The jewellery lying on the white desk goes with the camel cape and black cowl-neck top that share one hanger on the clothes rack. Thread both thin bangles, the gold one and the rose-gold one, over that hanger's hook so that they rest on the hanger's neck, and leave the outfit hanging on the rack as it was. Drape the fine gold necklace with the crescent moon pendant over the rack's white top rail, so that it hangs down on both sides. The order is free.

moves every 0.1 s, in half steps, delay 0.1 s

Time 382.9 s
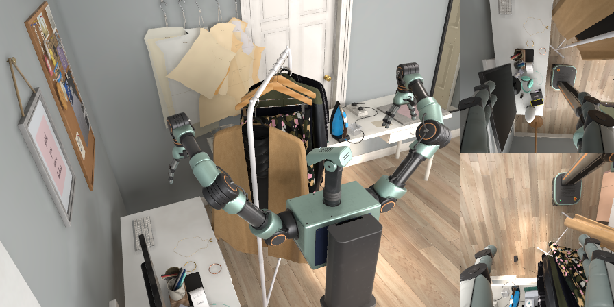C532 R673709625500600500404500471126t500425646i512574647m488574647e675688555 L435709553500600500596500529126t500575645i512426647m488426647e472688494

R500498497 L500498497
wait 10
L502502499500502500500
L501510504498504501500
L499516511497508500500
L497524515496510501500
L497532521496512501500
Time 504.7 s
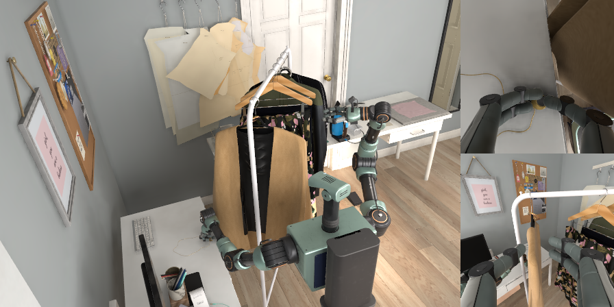C532 R587692620406515532532499595036t500473645i512526647m488526647e636760620 L430884635491597521599507509008t500518629i512499629m488486631e471841553

L499490497
L501482498t500497499i500500501m500505499
L501476498
L501470498
L501468498
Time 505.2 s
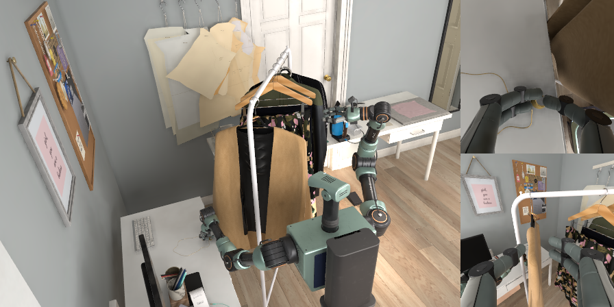C532 R587692620406515532532499595036t500473645i512526647m488526647e636760620 L430881635491597521599507509007t500517629i512499630m488486632e471840553

L501462498
L499460497
L499464497
L501470498
L501478498
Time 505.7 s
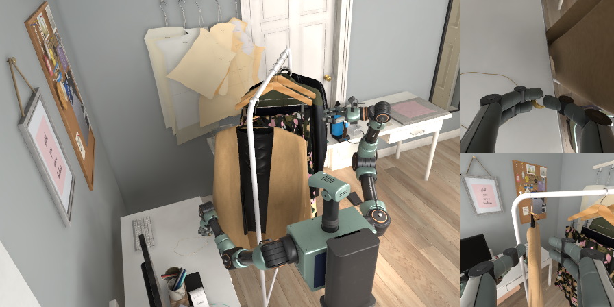C532 R587692620406515532532499595036t500473645i512526647m488526647e636760620 L430872635491597521599507509007t500517629i512499630m488486632e469838554

L501486498
hold
hold
hold
R502496497 L501496498
R502490497e499494502 L501490498e501490503
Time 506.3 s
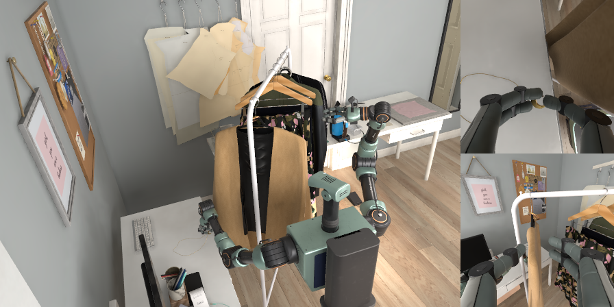C532 R587692620406515532532499595036t500473645i512526647m488526647e636760620 L430869635491597521599507509007t500517629i512499630m488486632e469837555

R502482497e499484502 L501480498e501478503
R501472496e499476502 L499468497e501468503
R501462496e499466502 L499460497e501460503
R501452498e497456501 L501452498e499454504
R501444498e497448498 L501444498e499450504
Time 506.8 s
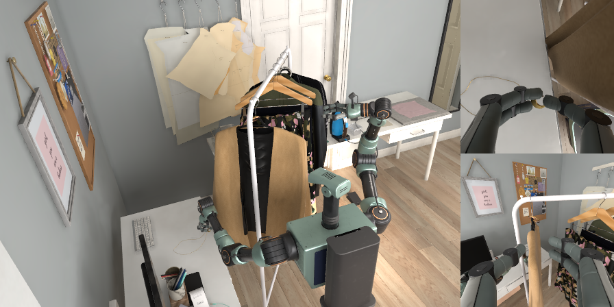C532 R587686620406515532532499595036t500473645i512526647m488526647e636754620 L430864635491597521599507509007t500517629i512499630m488486632e469832555

R502444497e495448497 L501444498e499450504
R501450496e497454501 L501448498e499452504
R502454497e497458501 L502454497e501454503
R501454498e497458501 L501454498e501454503
R502456497e499460502 L501456498e501454503
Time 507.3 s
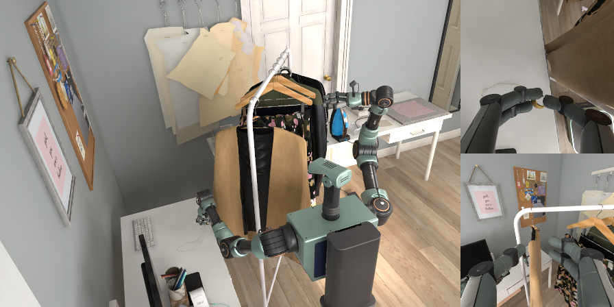C532 R587673620406515532532499595036t500473645i512526647m488526647e635741620 L430850635491597521599507509007t500517629i512499630m488486632e469819555

R502458497e499462502 L501456498e501454503
R502454497e499458502 L501454498e501454503
R502456497e499460502 L501454498e501454503
R501456496e499460502 L502454497e501454503
R501454498e499460502 L502454497e501454503
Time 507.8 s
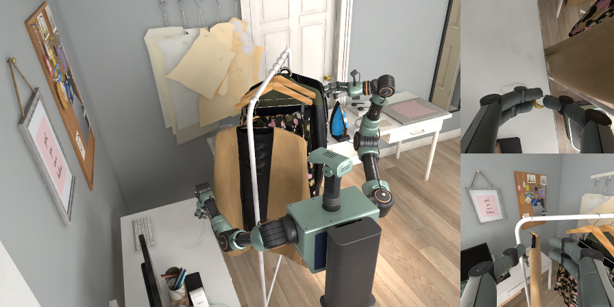C532 R587661620406515532532499595036t500473645i512526647m488526647e635729619 L430839635491597521599507509007t500517629i512499630m488486632e469808555

R501452498e497456501 L501452498e501452503
R502454497e499458502 L501454498e499454504
R501456496e499460502 L501454498e501454503
R502454497e499458502 L501454498e501454503
R502452497e499458502 L501452498e501452503
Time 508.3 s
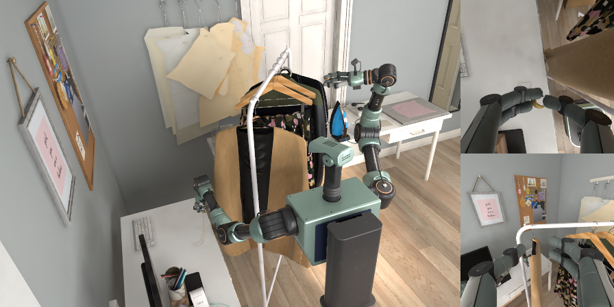C532 R587650620406515532532499595036t500473645i512526647m488526647e635717620 L430827635491597521599507509007t500517629i512499630m488486632e469796555

R502456497e499460502 L501454498e501454503
R502456497e499460502 L502454497e501454503
R502458497e499462502 L502458497e501456503
R502458497e499462502 L499458497e501454503
R501464496e502468504 L499464497e501456503
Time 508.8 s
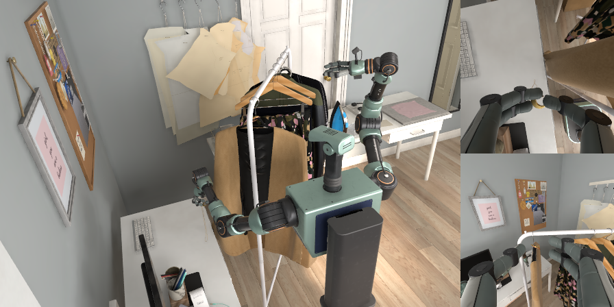C532 R587638620406515532532499595036t500473645i512526647m488526647e635706620 L430816635491597521599507509007t500517629i512499630m488486632e469784555

R501472498e502476504 L501472498e502464501
R502484497e501488503 L501482498e502478504
R502494497
hold
R501496498
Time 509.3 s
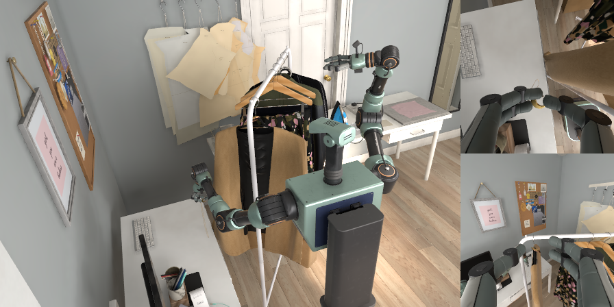C532 R587633620406515532532499595036t500473645i512526647m488526647e636700620 L430810635491597521599507509007t500517629i512499630m488486632e469778555

hold
L502496497
hold
hold
hold
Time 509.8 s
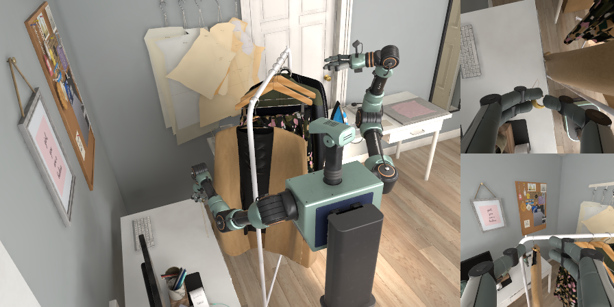C532 R587632620406515532532499595036t500473645i512526647m488526647e636700620 L430810635491597521599507509007t500517629i512499630m488486632e469778555

L501492498
L499486497503500499500
L499476494507500500500
L499468494509500501500
L497460493509500501500
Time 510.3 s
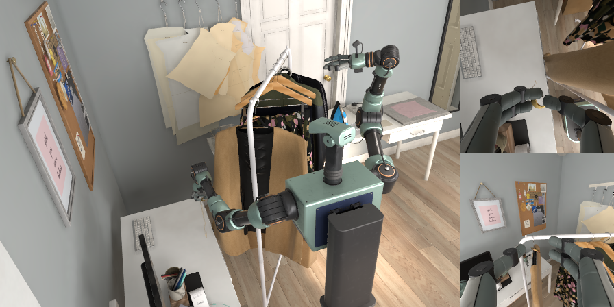C532 R587632620406515532532499595036t500473645i512526647m488526647e636700620 L429807635491597523599507509007t500517629i512499630m488486632e468778554

L496452492510498502500
L496440492515498503500
L496432492518500503500
L494422491519500504500
L494414491521500508500
